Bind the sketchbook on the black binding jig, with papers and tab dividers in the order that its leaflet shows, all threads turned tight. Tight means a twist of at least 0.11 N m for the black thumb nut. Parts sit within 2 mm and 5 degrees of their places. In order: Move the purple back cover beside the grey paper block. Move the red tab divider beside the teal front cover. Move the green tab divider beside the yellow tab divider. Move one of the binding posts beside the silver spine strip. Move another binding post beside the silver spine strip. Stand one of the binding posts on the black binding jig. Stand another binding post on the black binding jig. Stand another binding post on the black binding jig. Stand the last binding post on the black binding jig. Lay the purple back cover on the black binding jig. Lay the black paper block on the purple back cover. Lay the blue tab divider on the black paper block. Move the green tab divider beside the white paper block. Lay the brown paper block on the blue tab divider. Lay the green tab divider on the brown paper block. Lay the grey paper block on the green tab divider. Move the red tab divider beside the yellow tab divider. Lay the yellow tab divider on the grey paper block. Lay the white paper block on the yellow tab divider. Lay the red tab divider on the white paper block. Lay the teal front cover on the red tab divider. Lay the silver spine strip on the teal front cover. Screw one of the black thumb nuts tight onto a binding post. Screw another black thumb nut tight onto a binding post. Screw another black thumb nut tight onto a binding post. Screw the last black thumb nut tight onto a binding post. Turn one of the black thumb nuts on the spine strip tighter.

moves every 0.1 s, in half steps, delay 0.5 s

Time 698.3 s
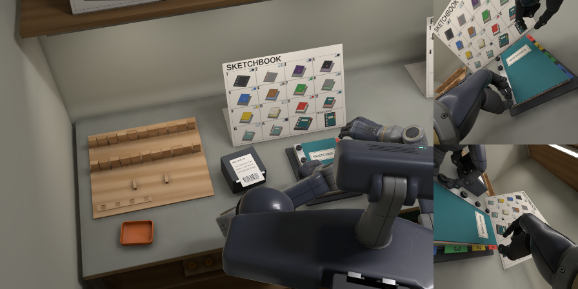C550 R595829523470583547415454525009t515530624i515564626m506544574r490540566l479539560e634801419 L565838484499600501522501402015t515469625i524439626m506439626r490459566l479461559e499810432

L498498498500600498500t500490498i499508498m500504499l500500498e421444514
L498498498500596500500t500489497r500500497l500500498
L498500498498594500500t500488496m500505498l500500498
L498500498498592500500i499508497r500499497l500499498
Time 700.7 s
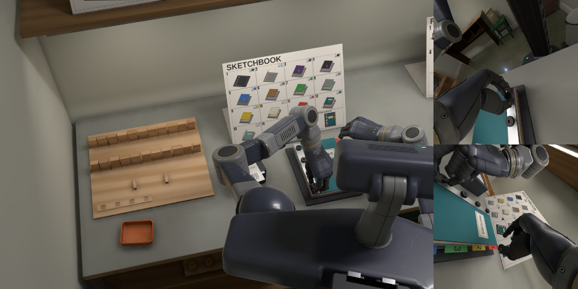C550 R595829523470583547415454525009t515530624i515564626m506544574r490540566l479539560e634801419 L565838485500600500452500588013t515468624i524440625m506440625r490457556l478458551e498777461

L499498496500446500500t500502500i500499500m500499500e451514476
L499498496502410500500t500503500i500497500m500497500
L496498497502396500500i500496500m500497500e414532442
L498498498500394498500t500502500
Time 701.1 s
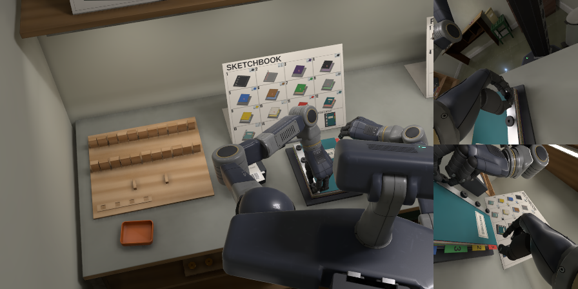C550 R595829523470583547415454525009t515530624i515564626m506544574r490540566l479539560e634801419 L565838485500600500450500587013t515468624i524439626m506439625r490457556l478458551e498778460

L501500496500396498500
L501500496500400500500e460544435
L501498496500404500500
L503498496502408500500
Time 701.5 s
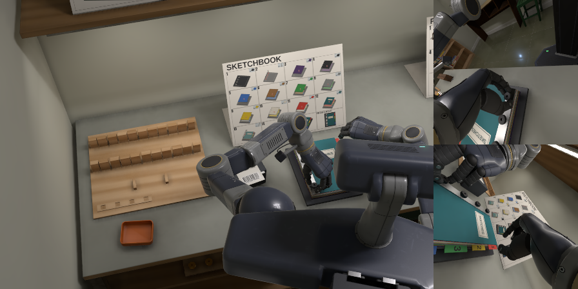C550 R595829523470583547415454525009t515530624i515564626m506544574r490540566l479539560e634801419 L564838484499600501411499545019t515471624i524437625m506436625r490457556l478458551e483783452

L503498496502408500500e517554456
L502498498502402498500
L502500498500396500500
L502500498500392502500e581556489
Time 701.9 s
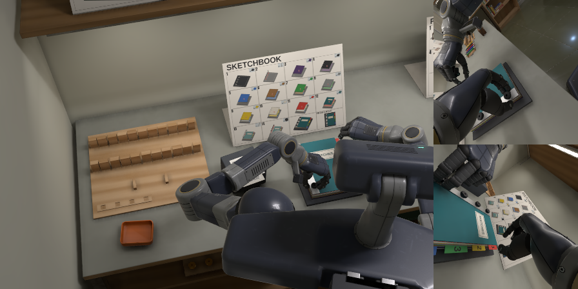C550 R595829523470583547415454525009t515530624i515564626m506544574r490540566l479539560e634801419 L564838484499600500404499471022t515472624i524435625m506435625r490457556l478458551e473791438

L500500498502392502500r500500503l501502502
L500502498502392502500m500499500r500501504l500501503e595522527
L501502496500408502500r500502507l501502506
L501502496500450502500r500501504
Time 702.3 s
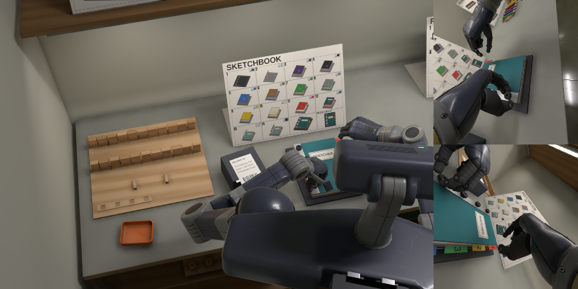C550 R595829523470583547415455525009t515530624i515564626m506544574r490540566l479539560e634801419 L565837484501600500448500414022t515472624i524435625m506435625r490457556l478458551e481805429

L499502496500484502500r499499503l500500502
Lr500500502l500500502
Lr500500502
Ll501501503
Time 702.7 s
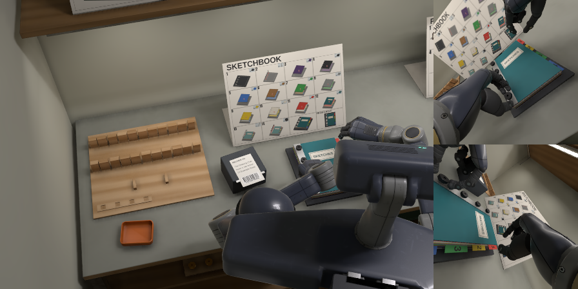C550 R595829523470583547415454525009t515530624i515564626m506544574r490540566l479539560e634801419 L565837484501600501523500403022t515472624i524435625m506435625r490459560l478460554e500811432

Lr500501501l500500501
Lr500501501l500500501
L500500500r500501501
hold
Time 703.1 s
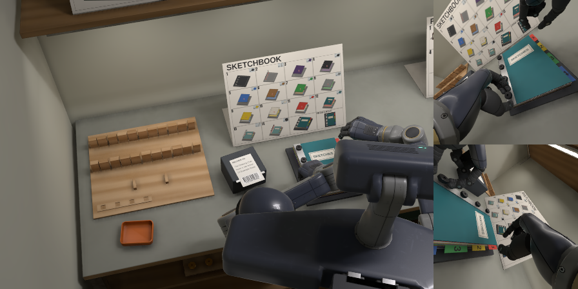C550 R595829523470583547415455525009t515530624i515564626m506544574r490540566l479539560e634801419 L565838484500600501529501404022t515472624i524435625m506434625r490459564l479461558e502811433

L500500498
hold
Lt500498500i500501500m500502500
L498500498500504500500t500495500i500503500m500505500
L498498498500508500500
L500498498500512500500t500496500i500504500m500504500
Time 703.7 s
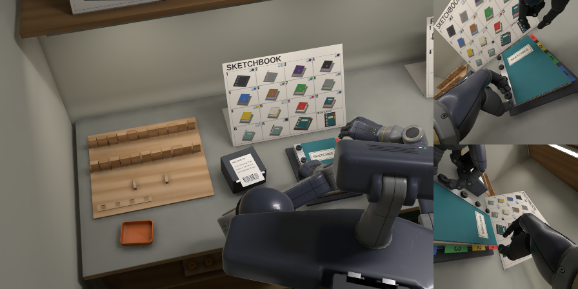C550 R595829523470583547415454525009t515530624i515564626m506544574r490540566l479539560e634801419 L565838484500600501529501404022t515472624i524435625m506434625r490460566l478461560e502811433

L500498498500516500500t500499500i500499500m500501500
L498498498500524500500t501495499i499501500m500502499r500500499l500500499
L498500498500534500500t501490497i499503499m500504498r500500497l501500497e469496491
L500500498500558500500t501489497i499505499m500505498
L500498498500584500500t500493498i500504499m500503499r500500497e430480485
L498498498500598500500t500493498i500505499m500504499r500500497l501500498
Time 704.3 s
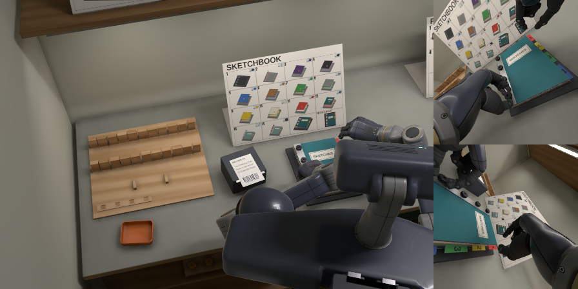C550 R595829523470583547415454525009t515530624i515564626m506544574r490540566l479539560e634801419 L565838484500600500522500403015t515468625i524438625m506439626r490460566l478461560e500811432

L498500498500600500500t500492497m500505498l501500498e421448512
L498500498500598500500t500491497i499506498r500500497l500500498
L498500498498598500500t500489497m499506498r500500497l500500498
L500500498498596500500t500489497l500500498
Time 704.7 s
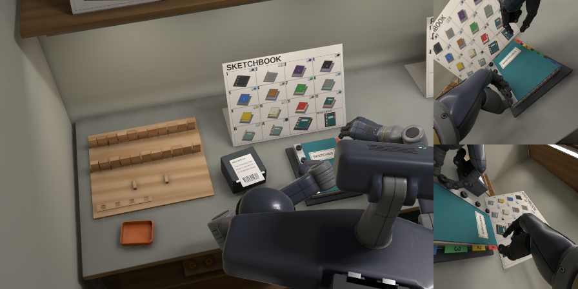C550 R595829523469583547415454525009t515530624i515564626m506544574r490540566l479539560e634801419 L565838484500600500486500401013t516466624i523437625m506439625r490460563l479461557e489809429

L500498498498592500500r500499498l500499498
L500498498498594500500l500499498
L500498498498598500500
L502498498500602500500r499499499l500499499
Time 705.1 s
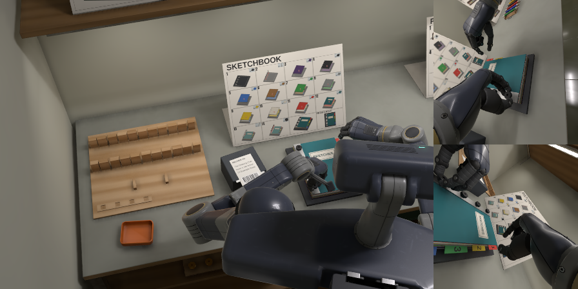C550 R595829523470583547415454525009t515530624i515564626m506544574r490540566l479539560e634801419 L564838484499600501422500437012t516466624i524438625m507440625r490460560l479461555e474796434

L502498498500602500500
L502498498498602500500
L501498496498602500500t499489497r500499499l500499499e590460559
L501498496500578500500
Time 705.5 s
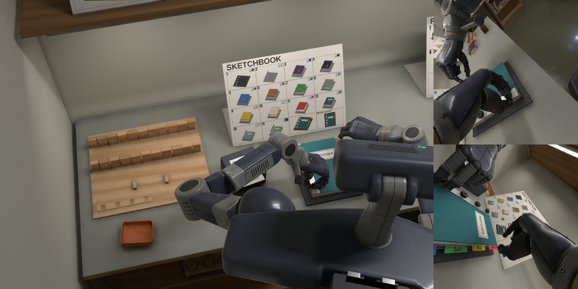C550 R595829523470583547415455525009t515530624i515564626m506544574r490540566l479539560e634801419 L564838485499600500400499503012t516466624i524438625m506440625r491459558l479460552e477786445

L500498498500536500500
hold
hold
L501498496502500500500
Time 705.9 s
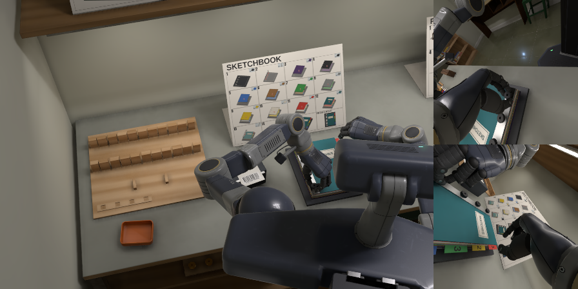C550 R595829523470583547415455525009t515530624i515564626m506544574r490540566l479539560e634801419 L564838485500600500431500572012t515466624i524438625m505440625r490459557l478459551e494779458

L501498496
hold
Lr500499500
L498498498500496500500t500495498i500503499m500502499
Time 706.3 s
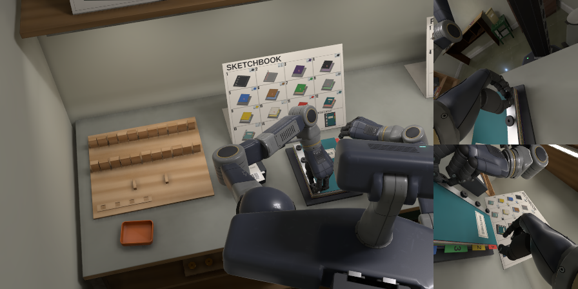C550 R595829523470583547415454525009t515530624i515564626m506544574r490540566l479539560e634801419 L565838485500600500451500587012t514466624i524438625m505440625r490458556l478458551e498778460

L498498498500490500500t500501500i500499500m500499500r500501500
L499498496500462500500t500502500i500498500m500498500r500501500
L499498496500424500500t500502500i500497500m500497500e435524465
L498498498500400500500t500503500i500496500m500497500
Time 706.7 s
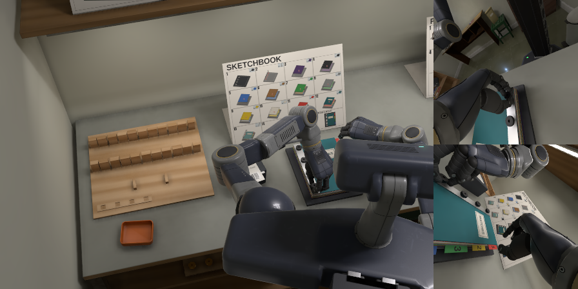C550 R595829523470583547415454525009t515530624i515564626m506544574r490540566l479539560e634801419 L565838485500600501451499587012t514466624i524438625m505440625r490458556l478458551e498778460

L498498498500392500500i500499500
L499498496502394498500i500501500e431530436
L501500496502398498500e452538434
L503500496500402500500e476550435
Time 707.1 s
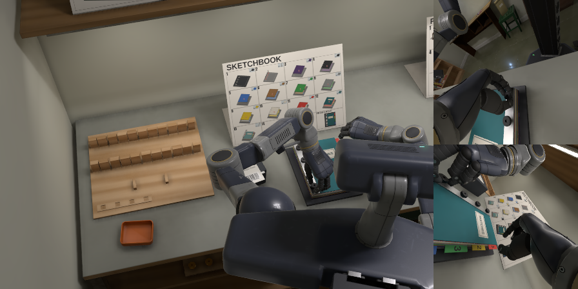C550 R595829523469583547415454525009t515530624i515564626m506544574r490540566l479539560e634801419 L565838485499600500427499569017t514469624i524436625m505438625r490458556l478458551e490781456

L503498496500404500500
L503498496502406500500
L503498496502402500500t501501500m500499500r500500501l500500501
L502498498502398500500r500500502
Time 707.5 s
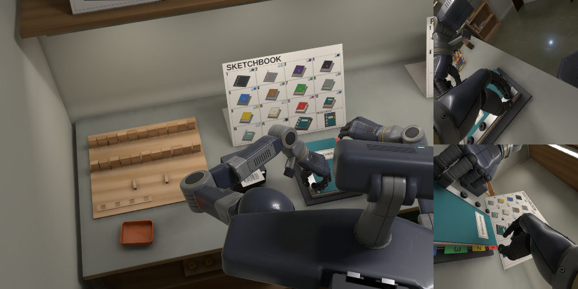C550 R595829523470583547415455525009t515530624i515564626m506544574r490540566l479539560e634801419 L564838484499600500400499496021t514471624i524436625m505435626r490458556l478458551e475789442

L502498498502394500500i500499500l500502504
L500500498500392500500r500501506l500501503
L500502498500392502500m501500500l501502505e594526523
L501504496500398502500r500501503l501500503
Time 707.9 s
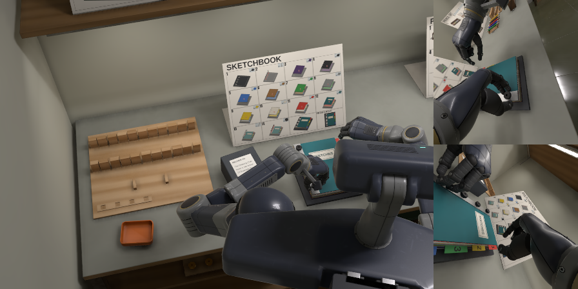C550 R595829523470583547415454525009t515530624i515564626m506544574r490540566l479539560e634801419 L564838484500600500428500430021t514471624i524436625m505435626r490458556l478458551e477800431

L501502496502436502500r500500502l500500503
L501502496499478504500r500500502l500500502
L498500498
Lr500500502
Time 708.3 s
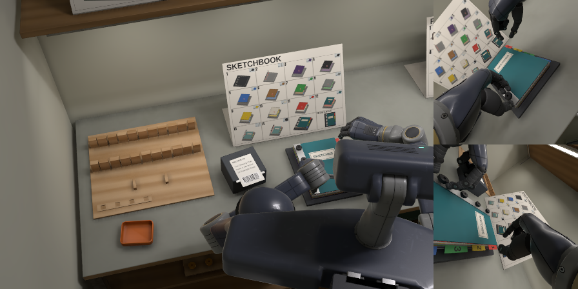C550 R595829523470583547415455525009t515530624i515564626m506544574r490540566l479539560e634801419 L565838484501600500501500400022t515472624i524435625m506434626r490459562l478460555e495811429

L498500498500500500500r500500502l501500501
hold
L500500498500502500500t500495500i500503501m500506500l501501501
L500498498500506500500
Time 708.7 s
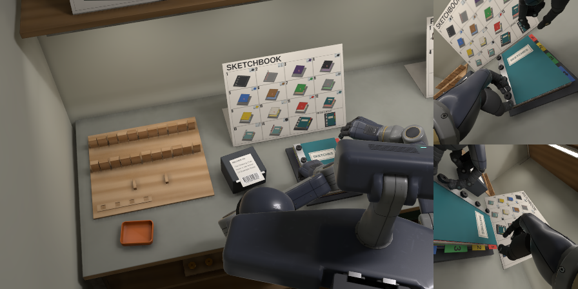C550 R595829523470583547415454525009t515530624i515564626m506544574r490540566l479539560e634801419 L565838484500600500529500404022t515472624i524435625m506434626r490460564l478460558e502811432

L498498498500510500500t500495500i500504500
L499500496500516500500t500498499i500502499m500502499
L501500496500522500500t501494498i499503499m500503498r500500498l500499498e480496497
L500498498500530500500t501492498i499503499m500504498r500500497l500500497
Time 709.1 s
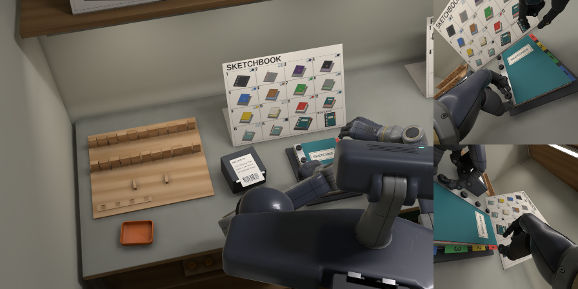C550 R595829523470583547415454525009t515530624i515564626m506544574r490540566l479539560e634801419 L565838484500600500529500404021t515471624i524435625m506436626r490460566l479461559e502811432

L498498498500550500500i499504499
L498498498500578500500t500492498i499505499m499504499r500500497l501500497e436488482
L500498498500594500500t499492498r500500497
L498498498500600500500t499491497i499506498m500505498l501499498e422456508
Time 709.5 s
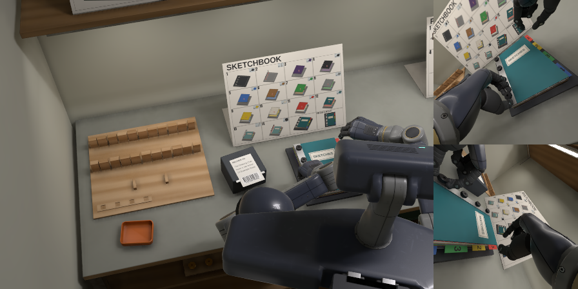C550 R595829523470583547415454525009t515530624i515564626m506544574r490540566l479539560e634801419 L565838484500600500517500402014t515468624i524438625m507439625r490460566l479461559e499811430

L498500498500600500500t499490497r500500497l500500498
L498500498498598500500t500489496i499507497m500506497l500500498
L498500498498596500500i499506498r500500497l500500498
L500498498498594500500l500499498
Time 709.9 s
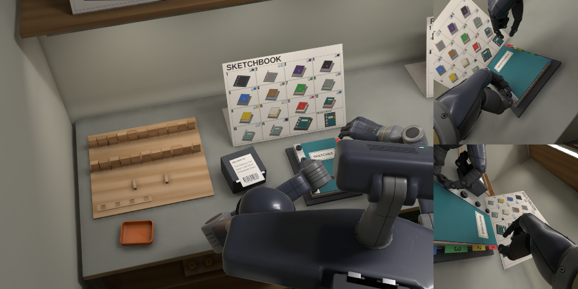C550 R595829523470583547415454525009t515530624i515564626m506544574r490540566l479539560e634801419 L565838484499600500465500406013t516467624i523438626m506440625r490460562l479461555e487808427

L500498500498592500500r499499498
L500498500498596498500
L500498498498600498500
L502498498500602500500t499490497r500499499l500499499
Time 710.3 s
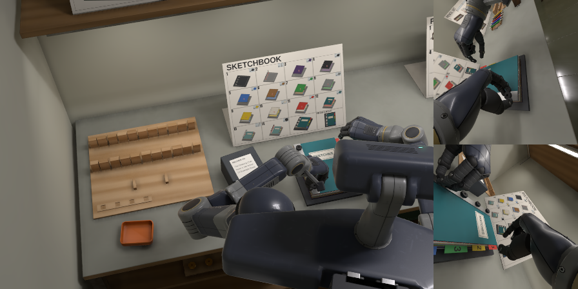C550 R595829523470583547415455525009t515530624i515564626m506544574r490540566l479539560e634801419 L564838484499600500411499455012t515466624i523438625m506440625r491460559l479460553e474795435

L502498498500602500500e578460569
L503498496500602500500
L500496498500588500500t500489497m500505498r500498499
L500496498500550500500
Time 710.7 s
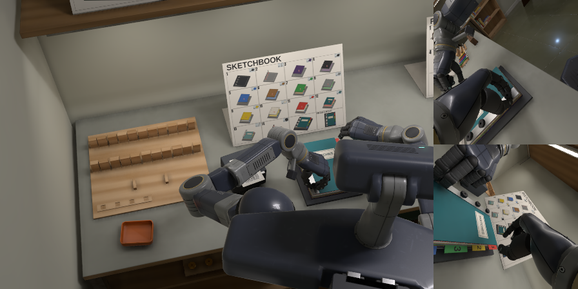C550 R595829523470583547415455525009t515530624i515564626m506544574r490540566l479539560e634801419 L564838485500600500403500526012t515466624i523438625m506440625r490459557l479459552e480787447

hold
hold
hold
hold
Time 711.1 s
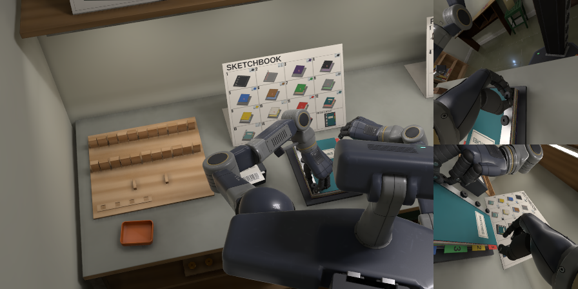C550 R595829523470583547415455525009t515530624i515564626m506544574r490540566l479539560e634801419 L565838485500600500446500584012t515467624i523439625m506440625r490458556l478459551e496779459

hold
L501496496
hold
hold
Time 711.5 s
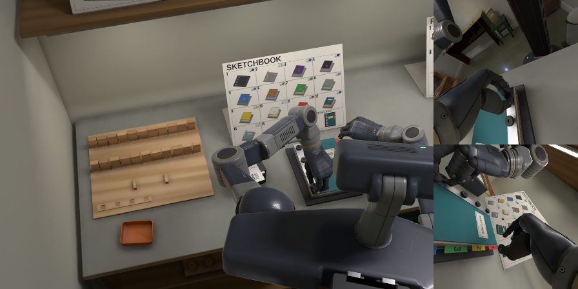C550 R595829523470583547415455525009t515530624i515564626m506544574r490540566l479539560e634801419 L564838485500600500451500587012t515467624i523439625m506440625r490457556l478459551e498779460

L499496496500496500500t500490497
L499496496500484500500t500495498i500502499m500502499
L499496496500446500500t500501500i500499500m500499500e455512479
L499496496500410500500t500502500i500498500m500498500
L499496496500394500500t501503500i500496500m500497500
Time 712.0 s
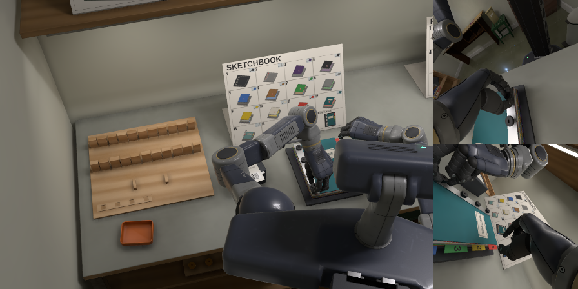C550 R595829523470583547415454525009t515530624i515564626m506544574r490540566l479539560e634801419 L565838485500600500451500587012t515467624i523439625m506440625r490457556l478459551e498779460

L498498498502392500500i500497500e425534435
L498500498502398500500i500499500
L501500496500404498500
L503500496500406498500
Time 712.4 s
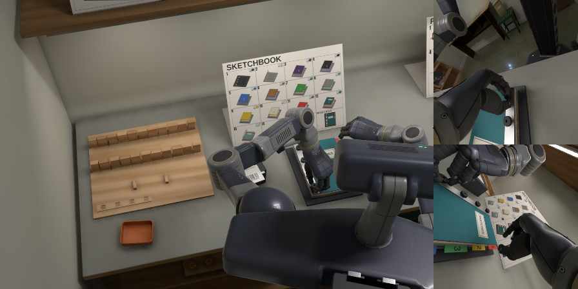C550 R595829523469583547415454525009t515530624i515564626m506544574r490540566l479539560e634801419 L564838485499600500429499570015t513468624i523438625m506438625r490457556l478459551e488782454

L503498496500408500500m500501499
L503498496502410500500
L503498496502406500500
L503498496500400500500
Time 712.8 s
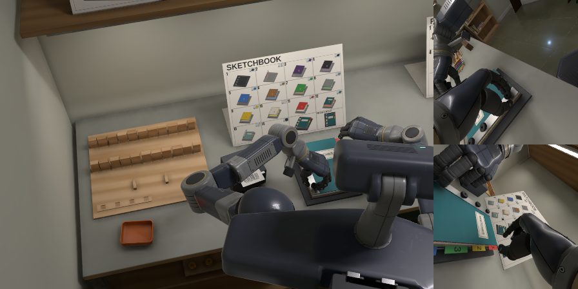C550 R595829523470583547415454525009t515530624i515564626m506544574r490540566l479539560e634801419 L564838484499600500400499499020t514471624i523435625m506435626r490457556l478459551e475789441

L502498498500396500500e575558486
L500500498502392502500
L500502498502392502500e598530524
L500504498500402502500m500499500r500501502l500501501
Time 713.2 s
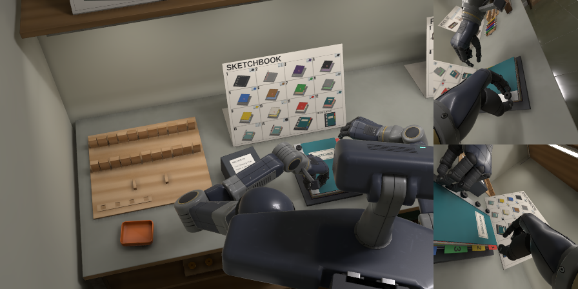C550 R595829523470583547415454525009t515530624i515564626m506544574r490540566l479539560e634801419 L564838484500600500424500435020t514471624i523436625m506436625r490457556l478459551e476799432

L501502496500440502500t500501500i500499500r500502506l500502505
Lm500499501r500501504l500501504
Lm500499501r500503504l501501506
Lr500502504
